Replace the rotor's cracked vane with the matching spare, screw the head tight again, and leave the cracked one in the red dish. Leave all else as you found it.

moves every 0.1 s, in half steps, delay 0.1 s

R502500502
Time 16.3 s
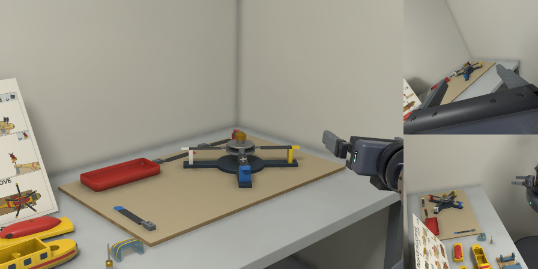C518 R561576475489506599599513510110e567488417

B504503500
B515511500
R498500502 B527520500
B536527501
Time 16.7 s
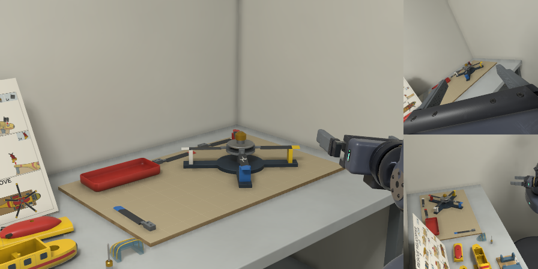C518 R557576477489506599599513510110e564488418

B538529501
B533525500
B522517500
hold
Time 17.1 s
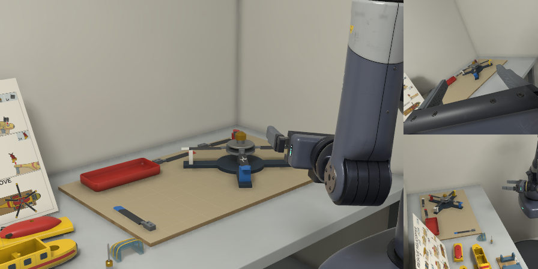C518 R538576483489506599599513510110e546488424

hold
hold
hold
hold
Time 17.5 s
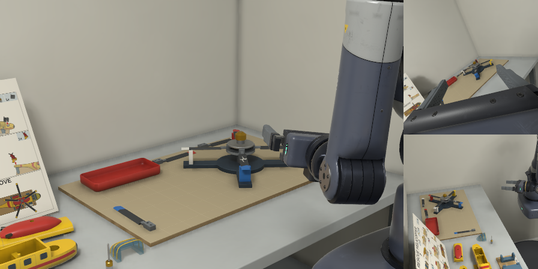C518 R538576483489506599599513510110e544488425

hold
R502500504500502504460
R502500520496514520460
R502500540492530539460
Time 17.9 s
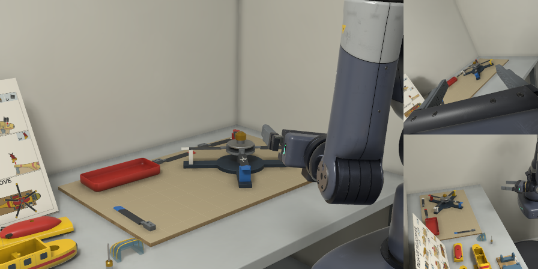C518 R537576484491506599598516508104e543488425

R503500557491542555460
R504500565492550566460
R504500567497554570461
R502502566501556570500
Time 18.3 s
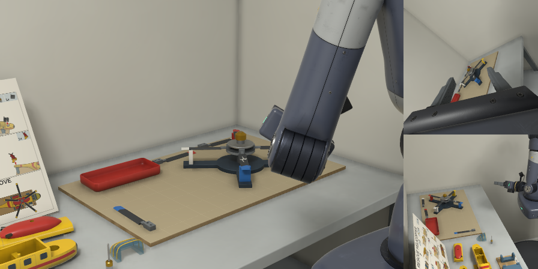C518 R538576496519515597580555476068e545485438

R500502564505558571500
R500502564509560569500
R500504564514562568500
R498506564518564566500
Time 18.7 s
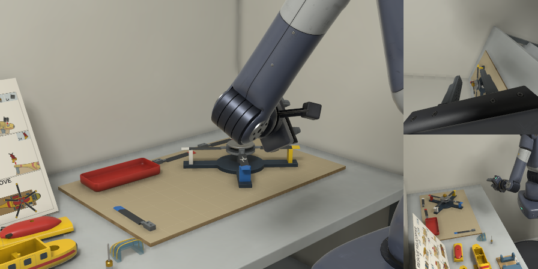C518 R538577510549529582525586455042e547485450

R496506562520564562500
R496506560522564560500
R496506560525566557500
R494506562527568555500
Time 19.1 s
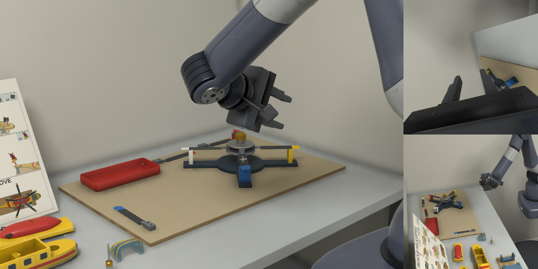C518 R536578524567545559463589473042e546487461

R492508560527568551500
R492508562529572551500
R492508562532572547500
R490508561532574543500
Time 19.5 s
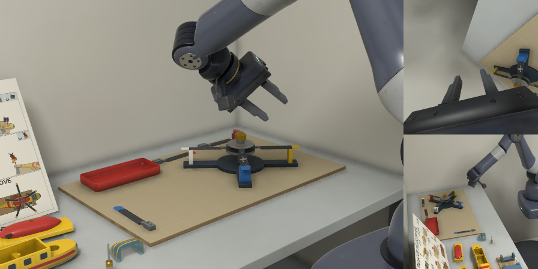C518 R534580537571563532430568521042e544492473

R488510561530574541500
R488510559530574539500
R488510561531576537500
R488512563529578535500
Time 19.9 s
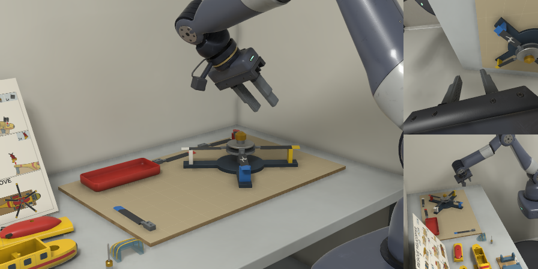C518 R531582551561579510441536573042e545498485

R486514563529580535500
R486514565529582533500
R484514567527582531500
R484516565523582530500
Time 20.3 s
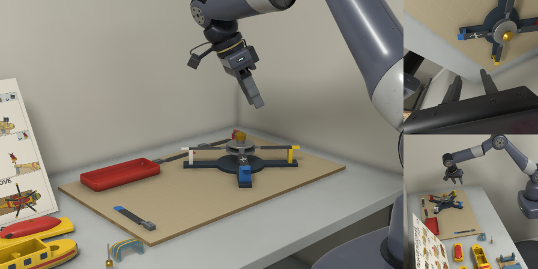C518 R528585565541591497491508599042e546506497

R484518567523584530500
R483522569523582530500
R483530569521582530500
R483540569519580530500
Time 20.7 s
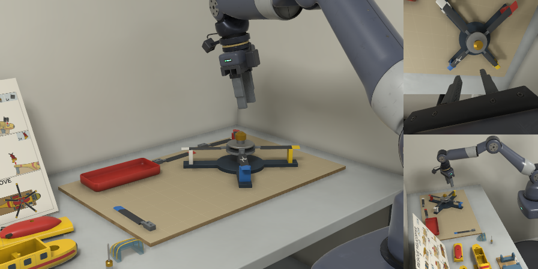C518 R523590580516599495551496586042e550515508

R487550553514560523500
R493554535509540515500
R496536516505520507500
R500512504502506502500
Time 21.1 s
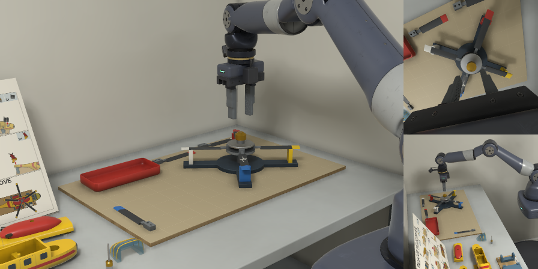C518 R521601591501600499581500558042e552523515

hold
hold
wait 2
R502498496
hold
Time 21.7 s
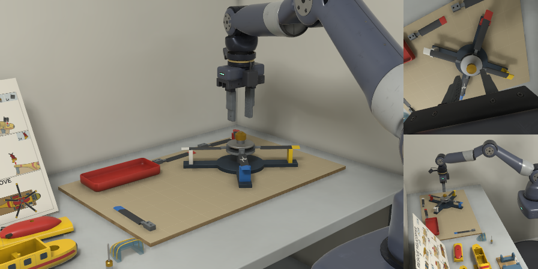C518 R521601591500600500582500557042e552524515

hold
hold
R502510500
R504524500
R504538500
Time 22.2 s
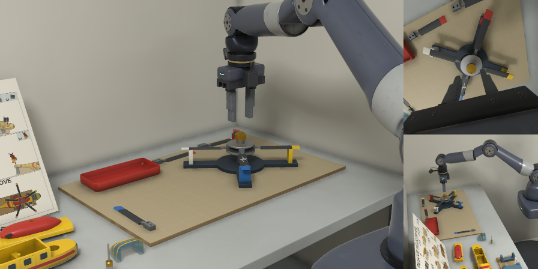C518 R521602591500600500582500558042e552523515

R502546498
R502544498
R502532498
R502516498
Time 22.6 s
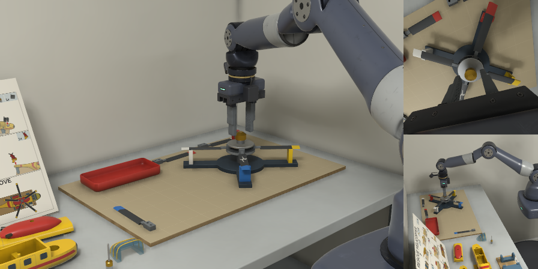C518 R521611591500600500582500558042e552527517

hold
R500498500
hold
hold
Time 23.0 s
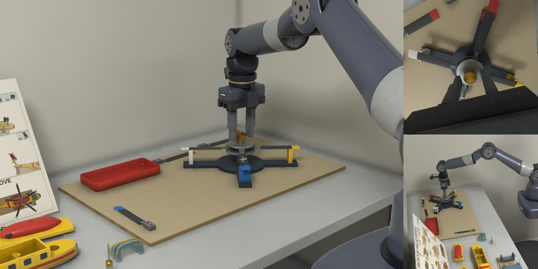C518 R522613591500600500582500558042e552528517

R500498498
R500498498502500500460
R500498498502500500460
R500498498500500500461
hold
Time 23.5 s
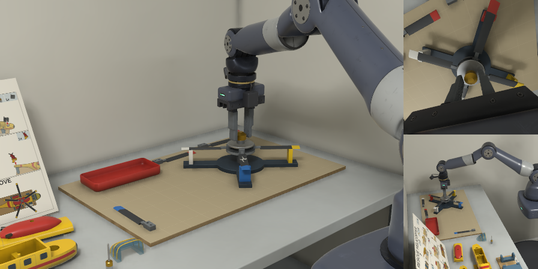C518 R521613591500600501582500558030e552527517

hold
hold
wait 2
R502500498500450500500
R502500498500400500500
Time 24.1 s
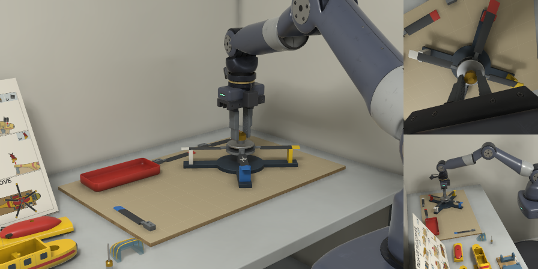C518 R521613591500600500580500561026e552527517

R500500498500380500500
R500500498500380500500
R500500498500382500500
R500500498500378500500
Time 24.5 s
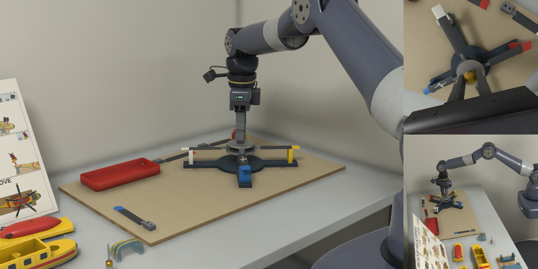C518 R521613591500600500504500600026e552527517

R500500498500380500500
R502500498500380500500
R502500498502380500500
R500500498502380500500
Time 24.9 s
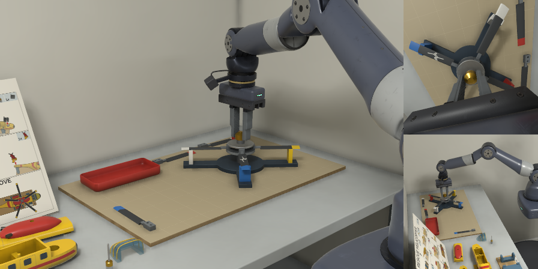C518 R521613591500600500424500565026e552528517

R500500498502378500500
R500500498502382500500
R500500498502382500500
R500500498500378500500
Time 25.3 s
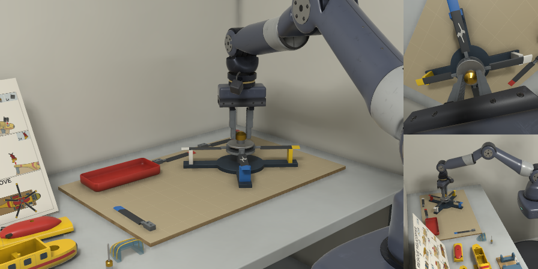C518 R521613591500600500402500481026e552527517

R500500498500380498500
R500500498502380498500
R500500498502382500500
R500498498502380500500
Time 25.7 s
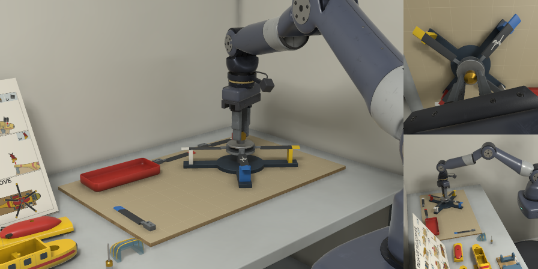C518 R521613591500600500454500411026e552527517

R500498498502380500500
R500498498502382500500
R500498498502380500500
R500498498502380500500
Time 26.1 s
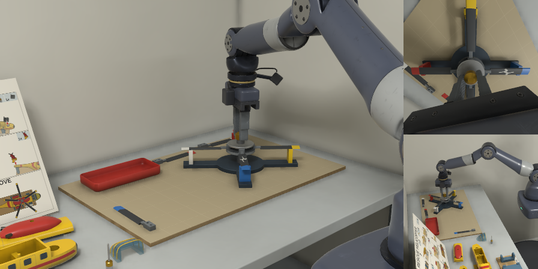C518 R521613591500600499540499408026e552528517

R500498498502378500500
R500498498502378500500
R500498498502380500500
R500498498502390500500
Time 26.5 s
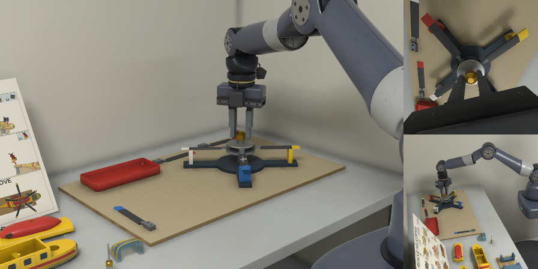C518 R521613591500600499597500475026e552528517

R500498498502428500500
hold
hold
hold
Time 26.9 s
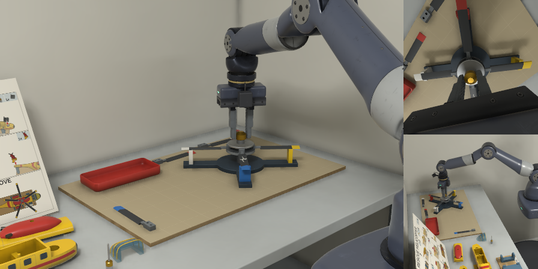C518 R521613591500600500598500518026e552527517

R500498498500500500510
R500498498500500500508
hold
hold
R502498500500526502500
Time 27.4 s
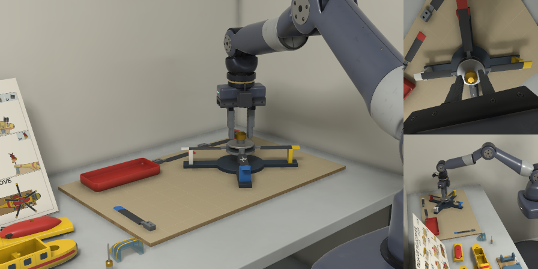C518 R521613591500600500598500518034e552528517

R502498500500570502500
R502500498500600500500
R500500498500610500500
R500498498500612500500
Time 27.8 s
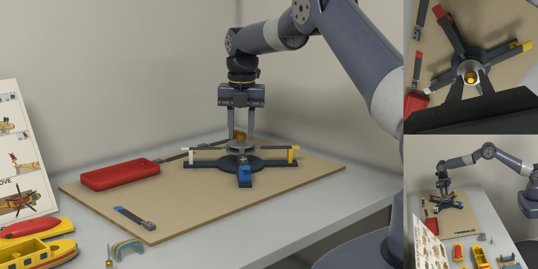C518 R521613591500600500597500474034e552527517

R502498498500612500500
R502498498500612500500
R502498498500610500500
R500498498500612500500
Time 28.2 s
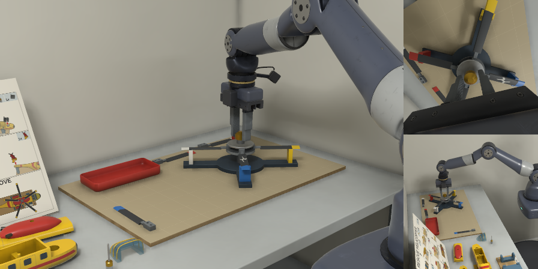C518 R521613591500600500546500411034e552527517

R500500498500612502500
R502500498500610502500
R502498498498610500500
R500498498498612500500
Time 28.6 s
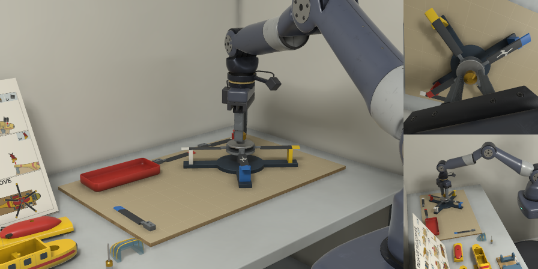C518 R521613591500600500464500407034e552527517

R500500498500610500500
R502498500500612500500
R502498500500610502500
R502500498500610502500
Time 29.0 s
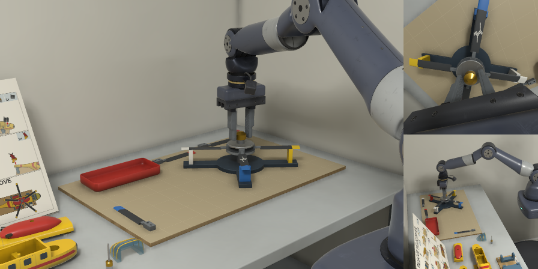C518 R521613591500600500407500464034e552528517

R500498498500610500500
R500498498500612500500
R500498498500610500500
R502498500500610500500
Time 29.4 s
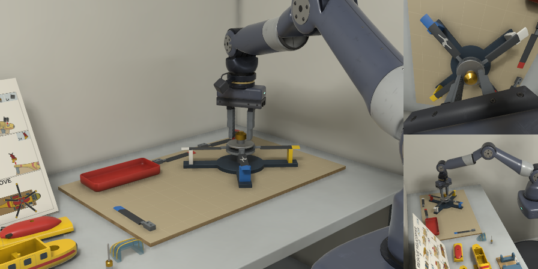C518 R521614591500600500411500545034e552527517

R502498500500612500500
R502498498500610502500
R500498498500612502500
R500500498500610500500
